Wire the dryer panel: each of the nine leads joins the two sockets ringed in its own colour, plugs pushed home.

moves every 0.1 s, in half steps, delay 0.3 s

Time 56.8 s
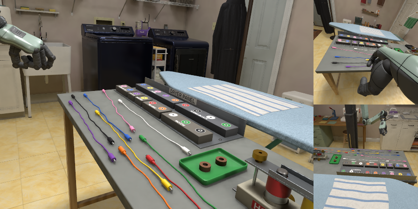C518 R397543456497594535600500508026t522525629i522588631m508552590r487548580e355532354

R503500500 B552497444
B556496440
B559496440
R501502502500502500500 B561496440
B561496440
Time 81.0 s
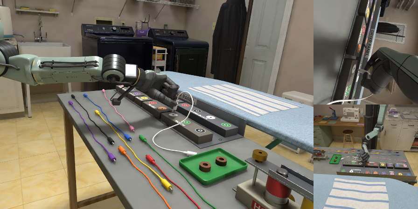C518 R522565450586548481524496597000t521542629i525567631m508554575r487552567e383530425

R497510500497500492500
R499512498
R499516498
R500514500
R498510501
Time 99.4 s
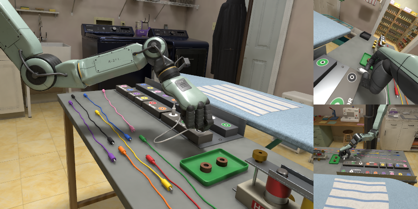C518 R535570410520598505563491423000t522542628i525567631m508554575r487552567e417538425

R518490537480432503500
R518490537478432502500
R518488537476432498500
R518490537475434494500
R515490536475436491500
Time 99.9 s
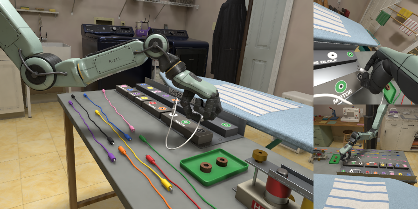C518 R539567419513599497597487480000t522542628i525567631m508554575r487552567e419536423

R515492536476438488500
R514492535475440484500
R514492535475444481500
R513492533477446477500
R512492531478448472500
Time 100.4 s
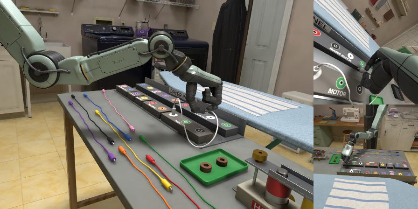C518 R544564428524596484591483537000t522542628i525567631m508554575r487552567e421535423

R510494530480452470500
R511494527483456468500
R508496524486460465500
R507498522487464464500
R508500519490470465500
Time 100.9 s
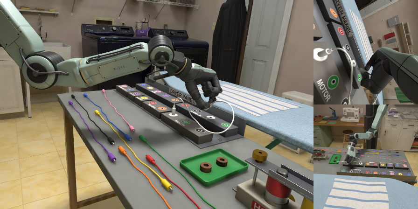C518 R550560438557580484553479583000t522542628i525567631m508554575r487552567e419536422

R508502517493474468500
R505506516496474468500
R505510516497476467500
R504514512498482468500
R505518509499486476500
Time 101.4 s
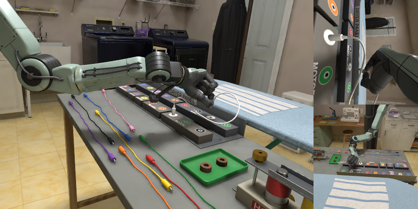C518 R553559443581559496521477595000t522542628i525567631m508554575r487552567e417537420

R502522506499490483500t504517491
R501520504500494490500t503518491i504482489
R500516503
hold
R498502501
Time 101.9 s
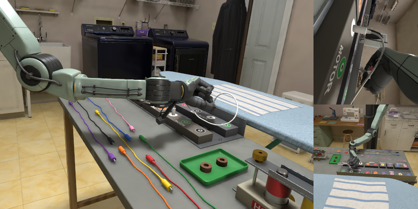C518 R554563447593537509500476597000t522542628i525567631m508554575r487552567e418537419

hold
hold
R500500500
hold
hold
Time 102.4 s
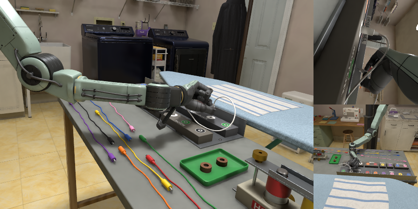C518 R554565448593535510499476597000t522542629i524566632m508554575r487552567e418536419

R500500503489500496500
R501500507475500491500
R499502508471500492500
R498502507474502492500
R499502506479502493500
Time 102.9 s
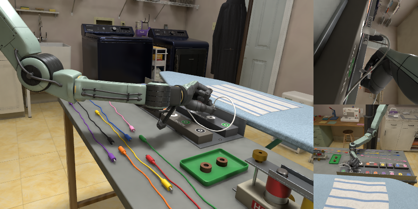C518 R554565448594534508498482598000t522542629i524566632m508554575r487552567e418537419

R499504506484500495500
R500508503t502517491i503483489
R498512501t502513494i503487492
R499512498t501509496i501490495
R499510498i499490494
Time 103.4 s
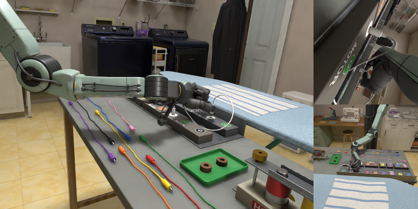C518 R554566449596529501498503600000t522542629i525566632m508554575r487552567e416538421

R497512500t502511495i499489493
R498510501t503513494i503487492
R497510500t503515493i503485491
Rt504516492i503484490
Rt505517491i501482488
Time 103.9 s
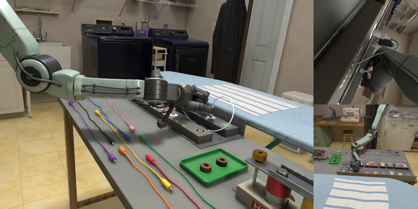C518 R554568449596529501498502600000t521542629i525567632m508554575r487552567e416538421

Rt505518490i503481487
hold
Rt505522488i505479485m500500501r500499501
R499506498503500498500t506528482i506473479
R498506497506500495500t506529481i506472478
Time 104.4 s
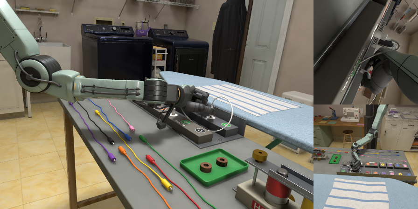C518 R554568449596529501498502600000t521543629i525567632m508554575r487552567e416538421

R496508495506500495500i507472478
R498510497506500498500i507471477
R498516497
R499522498
R499526498
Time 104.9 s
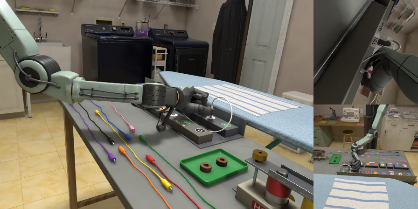C518 R554568449596526503498498600000t521544629i524567633m508554576r487551568e416539421

R499528498
R499532498
R499538498
hold
hold
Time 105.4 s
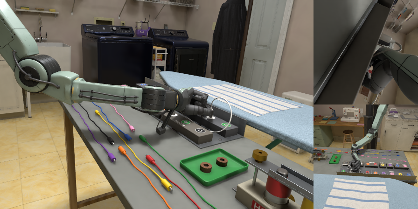C518 R554570449597526503498497600000t520544629i524567633m508554576r487551568e416538421

R496530498498500501500
R496528498
R496516498
R496504498
R497498500
R499496498
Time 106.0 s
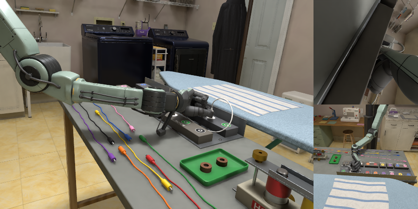C518 R554571449597525503498497600000t519544629i524567633m508554576r487551568e417538421

R498496497
Rt506527482i507472478m500500499
hold
R499498498t506528481i507471477
hold
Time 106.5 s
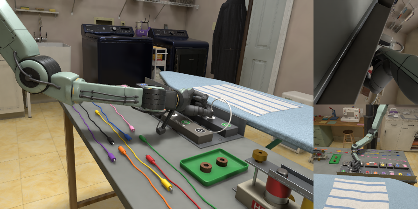C518 R554570449596526503498497600000t521544629i524567633m508554576r487551568e416539421

hold
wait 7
R499498498
hold
hold
hold
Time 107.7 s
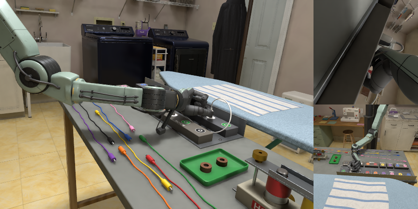C518 R554570449596526503498498600000t521544629i524567633m508554575r487551568e415539421

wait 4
R499502498t503521487i504478485
R499506498t501507497i501493497
R499508498t500499500i499500500
Ri499501500
Rt501499500
R500502500t500499500i500501500
R492496499t500496500i500503499
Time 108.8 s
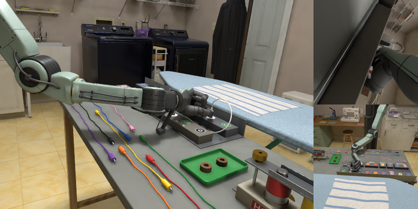C518 R553570449597526503498497600000t520543629i524568633m508554575r487551568e416539421

R482492499t501493500i500508498m500499505r500499504
R463484498t501491500i499510498m500499507r500499506
R449476499t501490500i499509499m500500507r500499506
R444470500t501490500i499509499m500500507r500499506
R447470500t500490500i499509499m500500507r500499506
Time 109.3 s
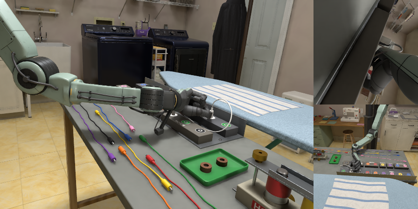C518 R552570448596526503498498600005t521539629i524572632m508554576r487551568e413540421

R457474500t500494500m500499506r500499505
R472484499t500498500
R490492500
R500498500
hold
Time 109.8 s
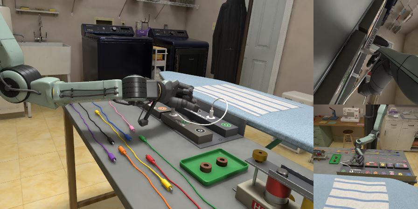C518 R539563448596526503498498600026t522525629i522587630m508553588r487549579e400547421

hold
hold
hold
R500496500
R500484500e500482500
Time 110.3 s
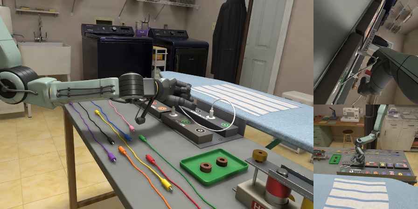C518 R537562448596526503498498600026t522525629i522588630m508552589r487549580e398548421

R500466500e500464500
R500452500e500456500
R498450501e500458500
R500452500e500458500
R500462500e500458500
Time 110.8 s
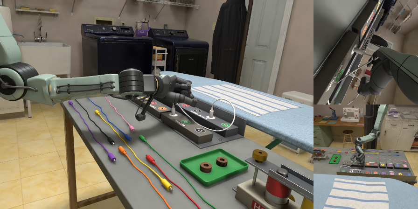C518 R537557448597526503498498600026t522525629i522588630m508552589r487549580e399542421

R500480500e500466500
hold
hold
hold
hold
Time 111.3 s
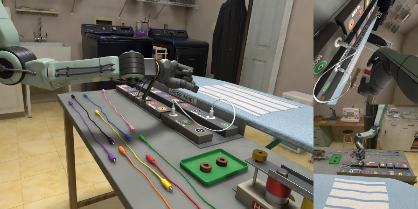C518 R537547448596526503498498600026t522525629i522588630m508552589r487549580e399533421

hold
R497498500500502503500
R497498500501506507500
R494500499500510513500
R492502499500514520500
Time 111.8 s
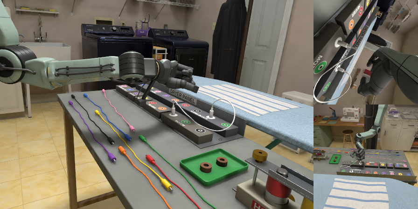C518 R537547448596526503498498600026t522525629i522588630m508552589r487549580e398533421

R489504499502520526500
R488504497502526529500
R486504498503530530500
R485504497506532531500
R484504495508534529500
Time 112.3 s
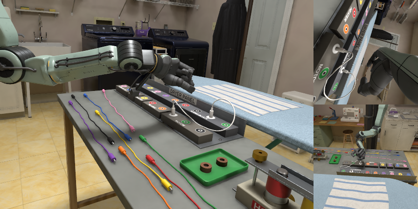C518 R534549447588545488515498599026t522525629i522588630m508552589r487549580e397533424

R482504493510538530500
R481504492513540530500
R479504493515544529500
R477504493518548529500
R474506492522552528500
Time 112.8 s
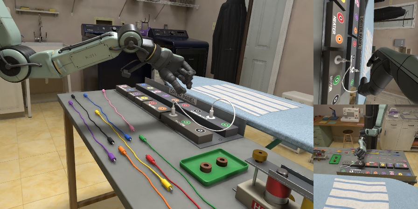C518 R529551444564570467547499588026t522525629i522588630m508552589r487549580e399532427

R470508490525556526500
R467508490528558524500
R466508489532562521500
R465510487532566518500
R462510487533568513500
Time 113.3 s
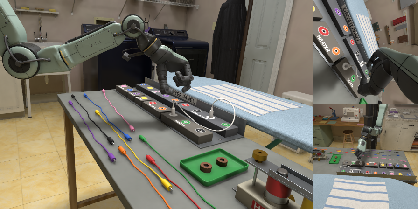C518 R519554441525589463584499554026t522525629i522588630m508552589r487549580e402531430

R459512486535570509500
R456514486535572503500
R456512486532572498500
R456514486529570495500
R457514487527570492500
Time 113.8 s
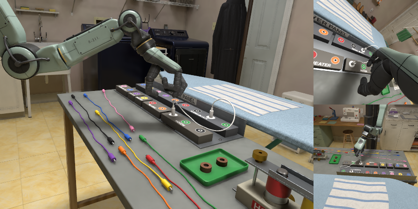C518 R509557439499599485600501498026t522525629i522588630m508552589r487549580e401531431

R459516489525568490500
R459516489523568487500
R457518490519568485500
R458518492515566483500
R458520492512566483500
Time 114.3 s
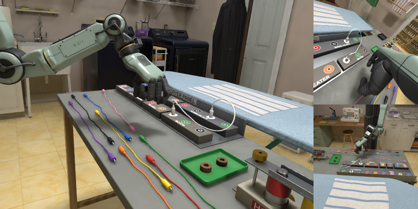C518 R497561436506599512578503437026t522525629i522588630m508552589r487549580e390536430

R458524492508566484500
R458526492506566485500
R461528492505566486500
R462532494503562488500
R468532494501552492500
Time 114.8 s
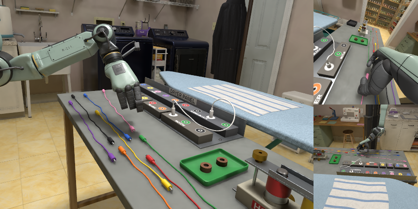C518 R485567433533594511519504402026t522525629i522588630m508552589r487549580e378538430

R474530495501542494500
R483522498500530497500
R489516499500518500500
R496508501501508502500
hold
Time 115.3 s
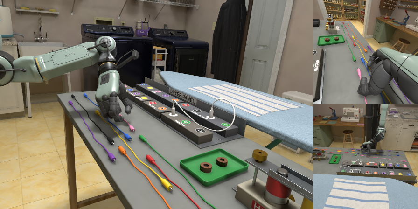C518 R478574431543590495477506403026t522525629i522588630m508552589r487549580e378538432

R500500500
hold
hold
R506504498498506501500t500503499i500497500
R512510496496514501500t500505499i500495500
R519518495494522502500t500505500
